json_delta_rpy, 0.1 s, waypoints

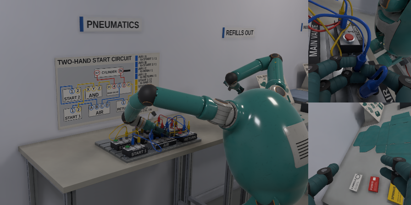R 455 -390 1076, 46 -78 -42, -87 -32 -36, 70, tips 0 -44 144, 12 43 146, -12 43 145. L 380 254 912, -45 -78 -44, -89 36 27, 0, tips 0 10 130, 12 -12 132, -12 4 127. Base. Camera -841 1391 1489, 74 -63 -24, -64 -77 2

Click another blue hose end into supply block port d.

{"right": {"position": {"x": 1.0, "y": 0.9, "z": -0.5}, "rotation": {"roll": -0.8, "pitch": -0.1, "yaw": 0.0}, "thumb": {"thumb_x": 0.0, "thumb_y": -0.4, "thumb_z": 0.0}, "index": {"index_x": 0.0, "index_y": -0.3, "index_z": 0.0}, "middle": {"middle_x": 0.0, "middle_y": -0.3, "middle_z": 0.0}}, "left": {"position": {"x": -0.1, "y": 0.1, "z": 1.1}, "rotation": {"roll": 0.4, "pitch": 0.3, "yaw": 0.0}, "thumb": {"thumb_x": 0.0, "thumb_y": -19.8, "thumb_z": -15.7}, "index": {"index_x": 0.0, "index_y": 22.1, "index_z": -13.0}, "middle": {"middle_x": 0.0, "middle_y": 7.0, "middle_z": -5.8}}, "base": {"forward": 0.3, "left": -0.3, "turn_left": 0.0}}
